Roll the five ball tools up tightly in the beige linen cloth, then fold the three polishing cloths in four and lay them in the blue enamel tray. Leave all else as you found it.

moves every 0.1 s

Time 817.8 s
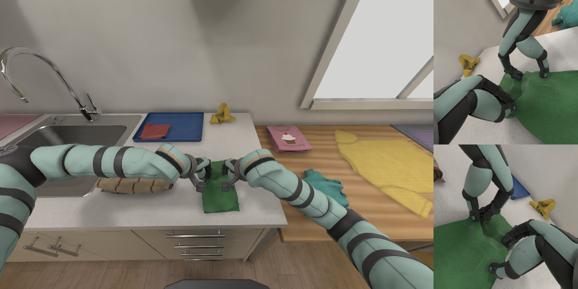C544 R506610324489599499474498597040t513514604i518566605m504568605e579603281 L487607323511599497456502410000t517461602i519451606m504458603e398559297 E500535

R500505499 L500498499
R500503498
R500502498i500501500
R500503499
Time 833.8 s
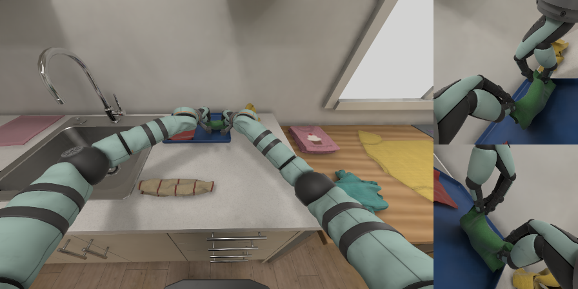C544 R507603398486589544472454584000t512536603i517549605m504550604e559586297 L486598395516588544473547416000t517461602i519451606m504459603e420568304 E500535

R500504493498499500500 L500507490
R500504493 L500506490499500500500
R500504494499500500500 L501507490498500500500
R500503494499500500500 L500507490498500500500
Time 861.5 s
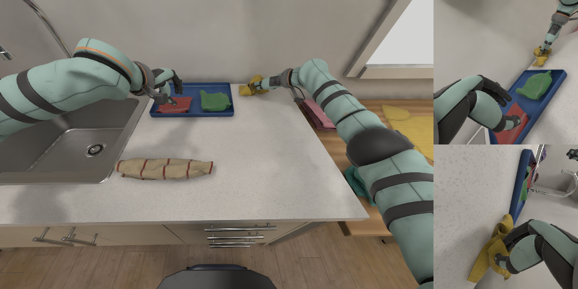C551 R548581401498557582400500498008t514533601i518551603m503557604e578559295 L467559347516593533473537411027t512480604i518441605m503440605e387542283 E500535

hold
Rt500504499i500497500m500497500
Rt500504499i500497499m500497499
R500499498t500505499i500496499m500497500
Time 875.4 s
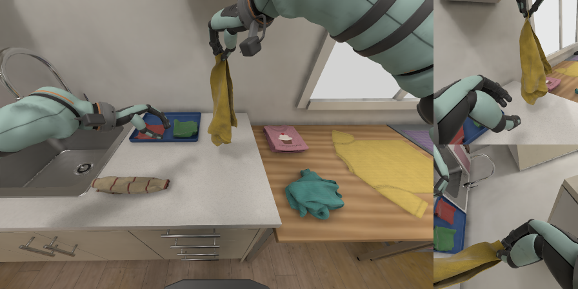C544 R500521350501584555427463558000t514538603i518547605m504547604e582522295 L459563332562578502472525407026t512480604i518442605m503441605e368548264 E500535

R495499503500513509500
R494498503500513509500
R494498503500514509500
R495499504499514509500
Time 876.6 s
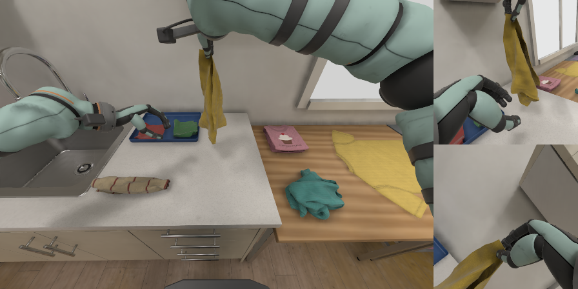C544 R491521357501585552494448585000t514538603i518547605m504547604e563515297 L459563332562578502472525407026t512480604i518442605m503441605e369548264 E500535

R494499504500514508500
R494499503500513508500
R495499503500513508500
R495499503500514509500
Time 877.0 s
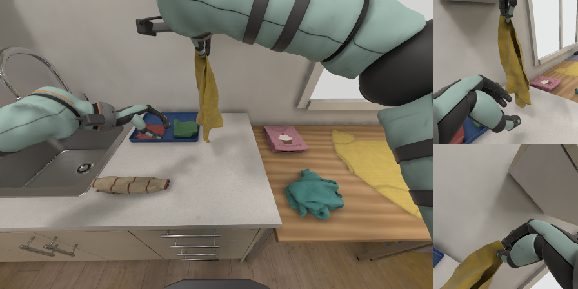C544 R488522359501586551518449584000t514538603i518547605m504547604e554513297 L459563332562578502472525407026t512480604i518442605m503441605e369548264 E500535

R494499503500514509500
R494499503500514508500
R494499503500514508500
R494499503500514508500
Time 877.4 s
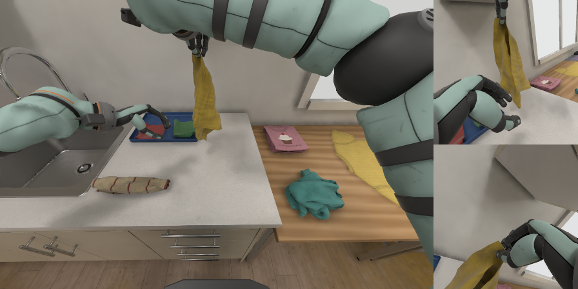C544 R485522361501586551543454578000t514538603i518547605m504547604e544512296 L459563332562578502472525407026t512480604i518442605m503441605e369548264 E500535

R495499503500514508500
R495499503500513509500
R495498503500512508500
R498498501500508504500
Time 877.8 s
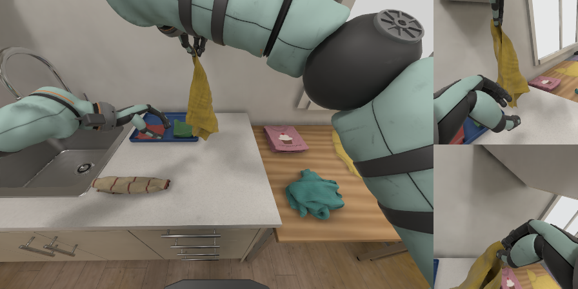C544 R482522363501587550563461567000t514538603i518547605m504547604e532513293 L459563332562578502472525407026t512480604i518442605m503441605e369548264 E500535

R500499499
hold
hold
hold
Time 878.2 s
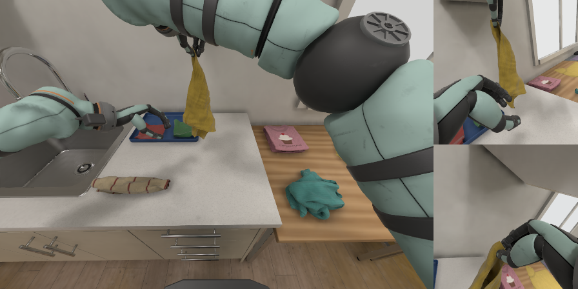C544 R482522364501587550565461565000t514538603i518547605m504547604e531513293 L459563332562578502472525407026t512480604i518442605m503441605e369548265 E500535

hold
hold
hold
R502498498500500501500
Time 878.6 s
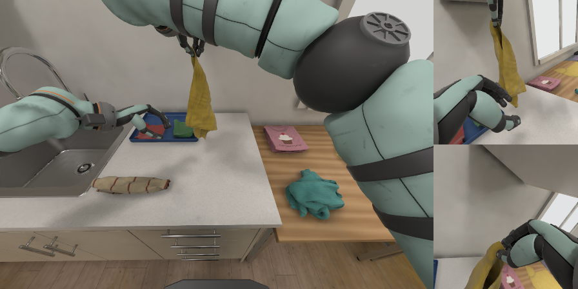C544 R482522364501587550565461565000t514538603i518547605m504547604e531513293 L459563332562578502472525407026t512480604i518442605m503441605e369548264 E500535

hold
hold
hold
hold
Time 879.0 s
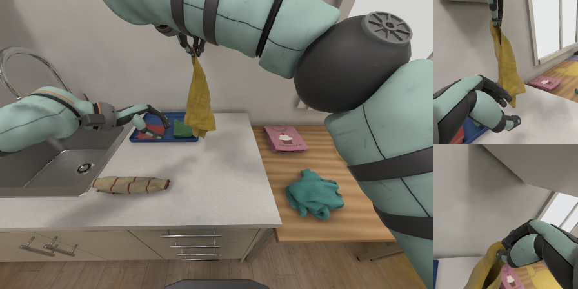C544 R482522364501587550565462565000t514538603i518547605m504547604e531513293 L459563332562578502472525407026t512480604i518442605m503441605e369548264 E500535

hold
R503499499
hold
R503499498
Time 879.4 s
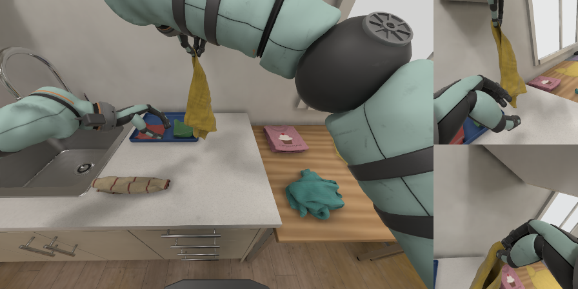C544 R482522364501587550565462565000t514538603i518547605m504547604e531513293 L459563332562578502472525407026t512480604i518442605m503441605e369548264 E500535

hold
hold
hold
hold
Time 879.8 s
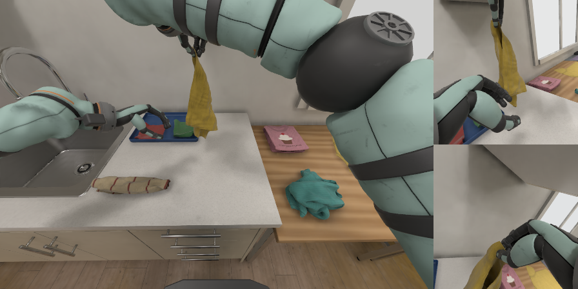C544 R482522364501587550565462565000t514538603i518547605m504547604e532513293 L459563332562578502472525407026t512480604i518442605m503441605e369548264 E500535

hold
hold
hold
hold
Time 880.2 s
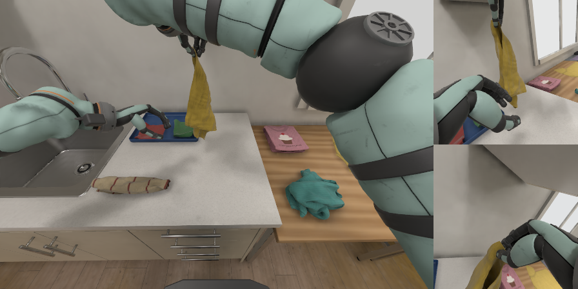C544 R482522364501587550565462565000t514538603i518547605m504547604e532513293 L459563332562578502472525407026t512480604i518442605m503441605e369548264 E500535

hold
hold
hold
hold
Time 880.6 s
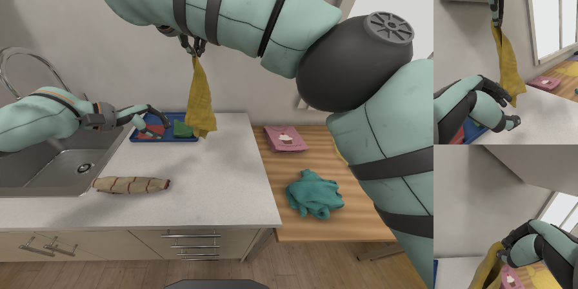C544 R482522364501587550565462565000t514538603i518547605m504547604e532513293 L459563332562578502472525407026t512480604i518442605m503441605e369548264 E500535

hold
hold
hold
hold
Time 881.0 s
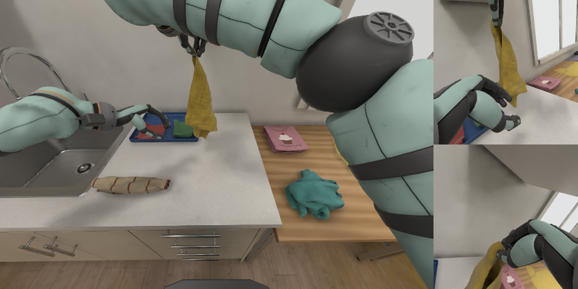C544 R482522364501587550565462565000t514538603i518547605m504547604e532513293 L459563332562578502472525407026t512480604i518442605m503441605e369548264 E500535

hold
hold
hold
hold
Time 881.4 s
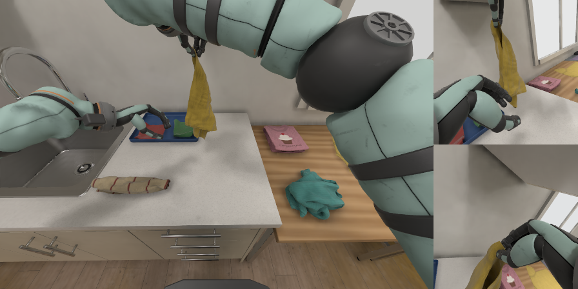C544 R482522364501587550565462565000t514538603i518547605m504547604e532513293 L459563332562578502472525407026t512480604i518442605m503441605e369548264 E500535

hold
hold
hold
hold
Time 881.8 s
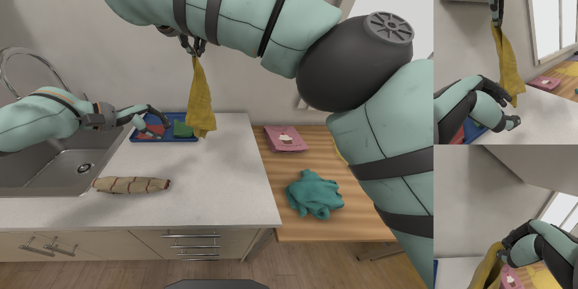C544 R482522364501587550565462565000t514538603i518547605m504547604e532513293 L459563332562578502472525407026t512480604i518442605m503441605e369548264 E500535

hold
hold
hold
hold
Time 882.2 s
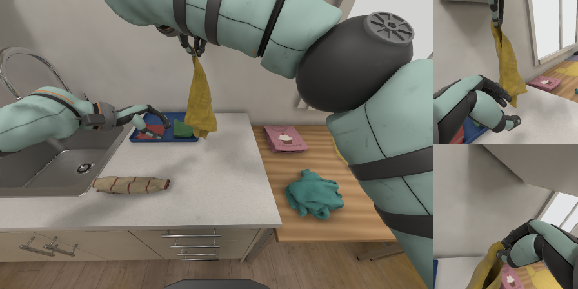C544 R482522364501587550565462565000t514538603i518547605m504547604e532513293 L459563332562578502472525407026t512480604i518442605m503441605e369548264 E500535

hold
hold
L500499508496498495500i500499500m500499500
L498500518493496489500t501501500i500498500
L497501521492495487500
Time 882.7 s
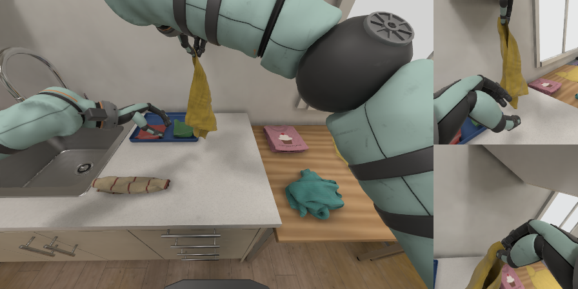C544 R482522364501587550565462565000t514538603i518547605m504547604e532513293 L459563336568573500477521405027t512481604i518441605m503441605e369550266 E500535

L498501521491495487500t500501500m500499500
L498501521491495487500t500501500m500499500
L499501520492495488500
L502501516494495490500
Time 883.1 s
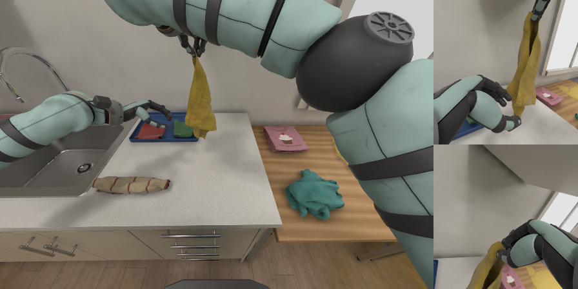C544 R482522364501587550565462565000t514538603i518547605m504547604e532513293 L458563345580560496486512402029t513482604i518440605m503440605e372556270 E500535

L506502513495495491500
L508502512495496492500
L508502513495496493500
L508502513496495493500
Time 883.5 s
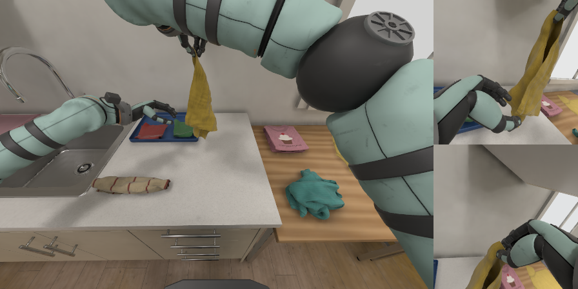C544 R482522364501587550565462565000t514538603i518547605m504547604e532513293 L461565352588547496494504400029t513482604i518440605m503440605e375560275 E500535

L507502511496496493500
L504501506498497496500
hold
L501498498500500500500
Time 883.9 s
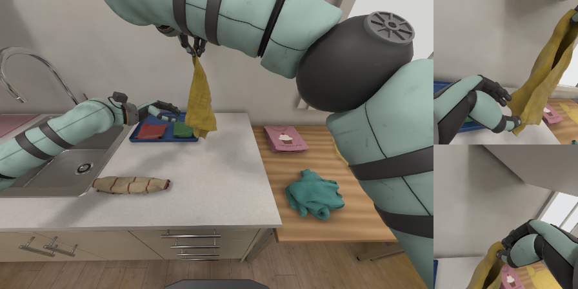C544 R482522364501587550565462565000t514538603i518547605m504547604e532513293 L463566356591541499499500400029t513482604i518440605m503440605e377562276 E500535

hold
L502498499
hold
L506501499
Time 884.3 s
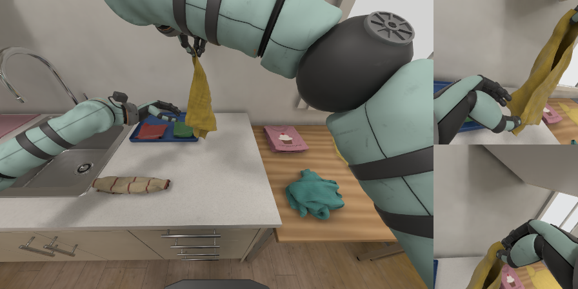C544 R482522364501587550565462565000t514538603i518547605m504547604e532513293 L463566356591541498498500400029t513482604i518440605m503440605e377562277 E500535

L510502498
L511503498
L512503498t500499500
L512503498
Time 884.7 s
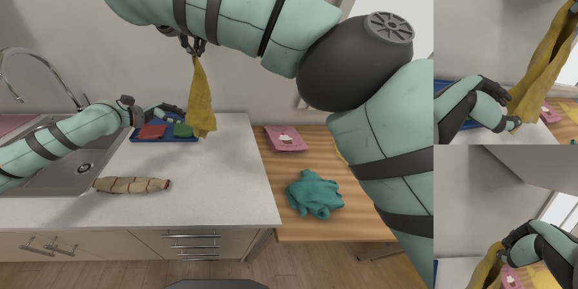C544 R482522364501587550565462565000t514538603i518547605m504547604e532513293 L466567356591541498498500400029t513482604i518440605m503440605e378563279 E500535

L512503498i500501500m500501500
L511504498
L510503498
L507501498
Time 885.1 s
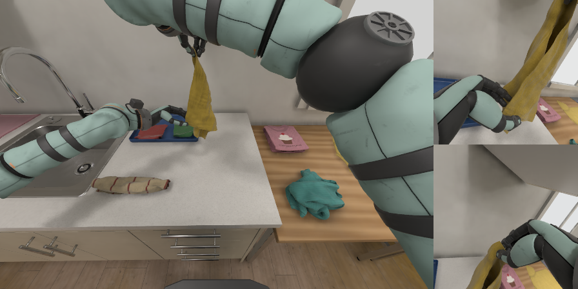C544 R482522364501587550565462565000t514538603i518547605m504547604e532513293 L472570355591541498498500400028t513481604i518441605m503440605e380564280 E500535

hold
hold
Lt500498500i500502500m500502500
Lt500496500m500501500
Lt500498500m500502500
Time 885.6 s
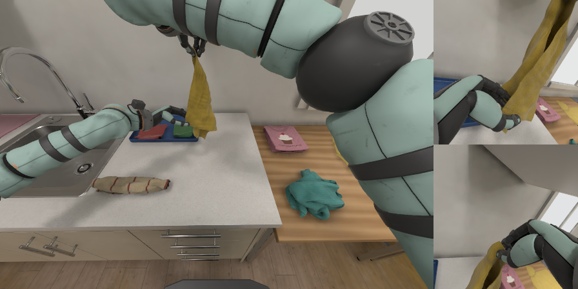C544 R482522364501587550565462565000t514538603i518547605m504547604e532513293 L472570355591541498498500400025t513479604i518442605m503442605e380564281 E500535

Lt500496499i500503499
Lt500498500i500503500m500503500
Lt500498500i500501500m500501500
Lt500494499i499503499m500502499
Lt499500500i500501500m500501500
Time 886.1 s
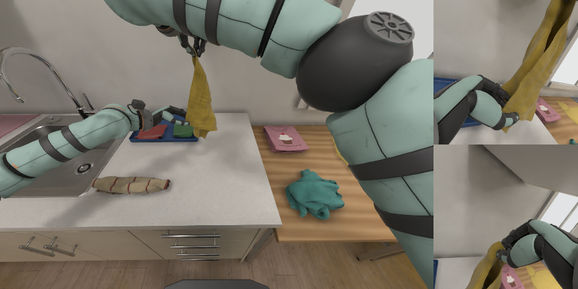C544 R482522364501587550565462565000t514538603i518547605m504547604e532513293 L472570355591541498498500400016t513474604i518446604m503444605e380564281 E500535

Lt500496499i500503499m500502499
Lt500500501i500501501m500503501
Lt500498500i500501500m500501500
Lt500501501i500499501
Lt500498500i500501500m500501500
Lt500494498i500504499m500503499
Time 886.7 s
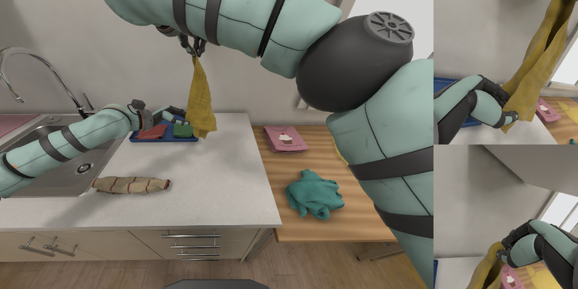C544 R482522364501587550565462565000t514538603i518547605m504547604e532513293 L472570355591541498498500400014t513473604i518447605m503446605e380564281 E500535

Lt500501500i500501500m500501500
Lt500497499i500502499
Lt500502501i500500501m500501501
Lt500499500i500501500m500501500
Lt501494498i500504499m500503499
Lt500500501i500501500m500501500
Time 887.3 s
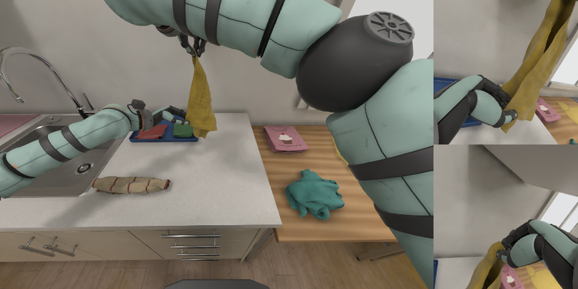C544 R482522364501587550565462565000t514538603i518547605m504547604e532513293 L472570355591541498498500400007t513469603i518451605m503449605e380564281 E500535

Lt500497500i500502500m500501500
Lt499503501i500499501
Lt500498499i500502499m500502499
Lt500501500i500501500m500502500
Lt500498500m501500500
Lt500495499i500503499m500501500
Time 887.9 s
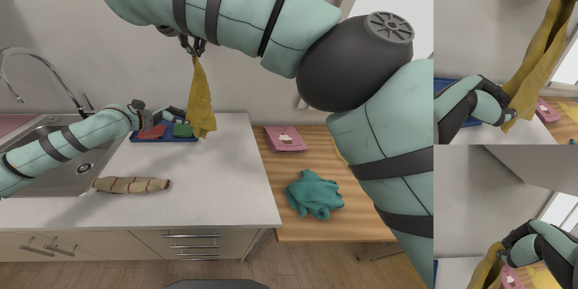C544 R482522364501587550565462565000t514538603i518547605m504547604e532513293 L472570355591541498498500400003t513468604i518452605m504451605e380564281 E500535

Lt500498501i500503501m500504501
Lt500498501i500503501
Lt500498501i500504500m500505500
Lt500495500i500507498m500506499
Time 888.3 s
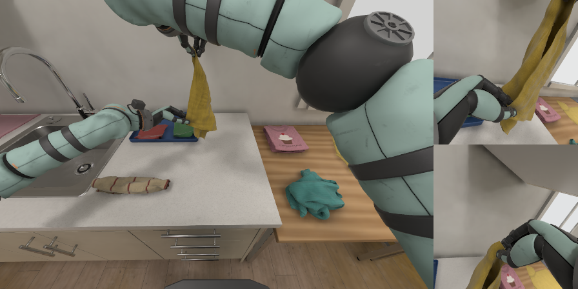C544 R482522364501587550565462565000t514538603i518547605m504547604e532513293 L472570355591541498498500400000t513466605i518455606m503456605e380564281 E500535

Lt500494500m500506500
Lt500493499m500505500
Li499504499m500501499
Lt501485495i498509497m501504497
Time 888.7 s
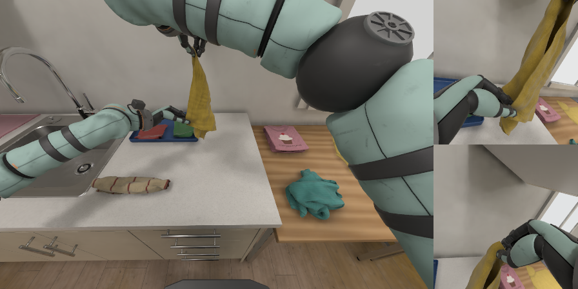C544 R482522364501587550565462565000t514538603i518547605m504547604e532513293 L472570355591541498498500400000t512466606i519456606m503459606e380564281 E500535

Lt502480493i498512495m501506496
Lt502480493i499513495
Li499513495m500507497
hold
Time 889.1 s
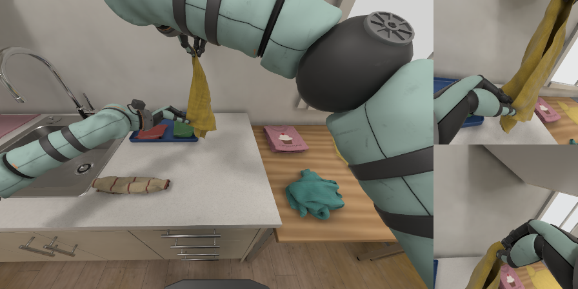C544 R482522364501587550565462565000t514538603i518547605m504547604e532513293 L472570355591541498498500400000t512465606i519457606m503459606e380564281 E500535

Lm500507497
Lt502480493
hold
hold
hold
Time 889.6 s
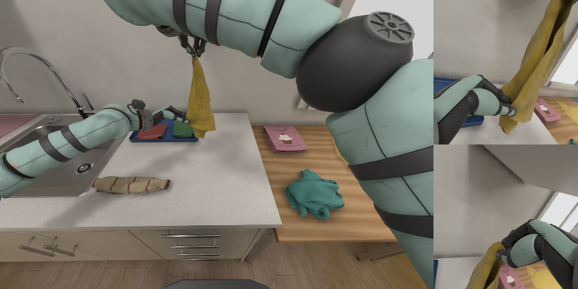C544 R482522364501587550565462565000t514538603i518547605m504547604e532513293 L472570355591541498498500400000t512465606i518457606m502460606e380564281 E500535

L502498499
L503499500
hold
hold
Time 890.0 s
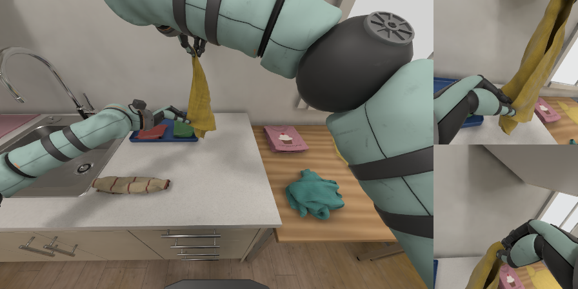C544 R482522364501587550565462565000t514538603i518547605m504547604e532513293 L472570356591541498498500400000t512465606i518457606m502460606e381564281 E500535

hold
hold
hold
R512501492499493496500 L503494500501503503500
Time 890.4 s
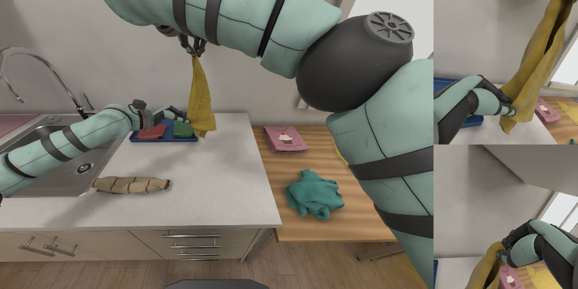C544 R482522364501587550565462565000t514538603i518547605m504547604e532513293 L472570356591541498498500400000t512465606i518457606m502460606e381564281 E500535

R523504486498486493500 L505490501501507506500
R529505484497484492500 L508488500501508507500
R529505484497484492500 L508488500501508507500
R526504484497484492500 L505488500501508507500
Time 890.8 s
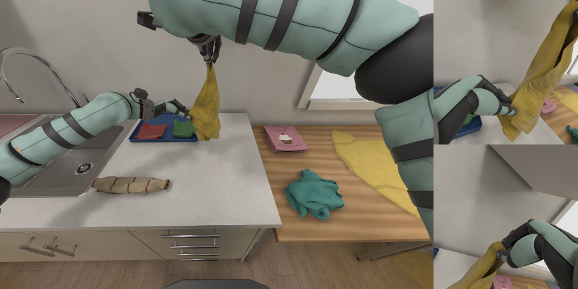C544 R494525357500588547541457581000t514538602i518547604m504547604e552513296 L474566356585551488485501401000t512464606i518457606m502460606e383561285 E500535

R524504484496484492500 L504488500502508507500
R524505484496484492500 L504488500502508507500
R526505484497484492500 L505488501501508507500
R527505484497484492500 L506489501501508508500
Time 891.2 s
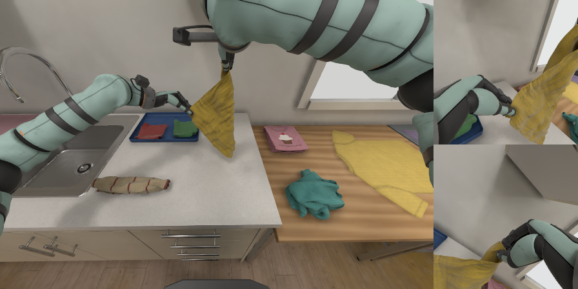C544 R505528350500590543514457589000t514538603i518546604m504547604e571516296 L476562357577560479473501404000t512464605i518457606m502460606e388558289 E500535

R525505484497485492500 L507489501502508508500
R518504486497487494500 L508491500502508506500
R510503488497490496500 L507493499503508505500
R505503489497491496500 L507494499504508505500
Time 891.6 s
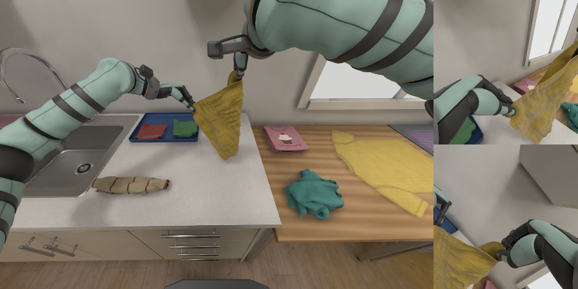C544 R511531344500592539494461592000t514538602i518546604m504547604e583520293 L478559357568568472461501408000t511464605i518456606m502460606e393555294 E500535

R504504488496491497500 L507494499504508505500
R506504488497491497500 L507495499504508505500
R507504488497491497500 L508494499504508505500
R507504488497491498500 L509494499504508505500
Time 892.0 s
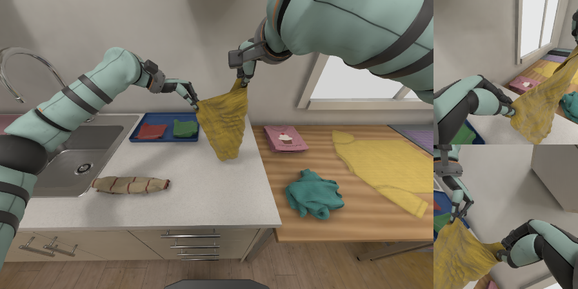C544 R513533339499594535479466592000t514538602i518546604m504547604e588523292 L481557357559574468449503414000t511464605i518456606m502460606e399552297 E500535

R506503489497491497500 L508494499503508505500i498513495
R506504489497491497500 L508494499503508505500
R505504488497491497500 L508493499504508504500
R506504488497491497500 L507494499504508504500
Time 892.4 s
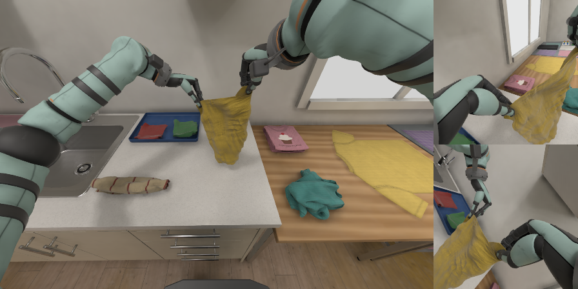C544 R515535335499595531466470589000t514538602i518546604m504547604e593525290 L484556357550579466440504420000t510464605i514456606m502460606e405550301 E500535

R506503489497491497500 L507494498504508505500
R506503489497492497500 L508494498504508505500
R505503488498491497500 L508494498504508505500
R505504488497491497500 L507494499504507505500
